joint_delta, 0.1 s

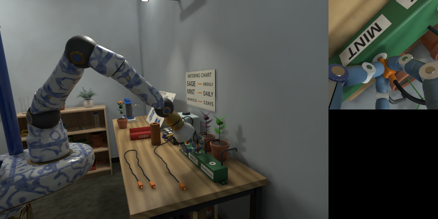R joints 69 47 41 102 -24 10 -28, 581 -305 74, 61 -4 -79, 79 8 61, 10, tips 0 -7 142, 14 6 146, -14 6 145. Torso joints 523. Base. Camera 37 -853 384, 57 81 -17, 81 -58 -5

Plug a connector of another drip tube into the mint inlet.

R472491486470489555493502t500499500i501501499m500501500 B500500500
